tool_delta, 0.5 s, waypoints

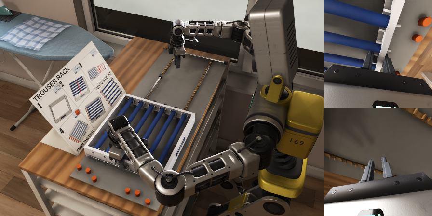R 62 992 1329, 0 100 0, 21 0 -98, 22. L -159 1015 741, 0 100 0, -40 0 -92, 24. Base. Camera 1063, -1 70 71, 100 2 0

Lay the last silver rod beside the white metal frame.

R626381511500500571500 L500500500500500500477 B500500500
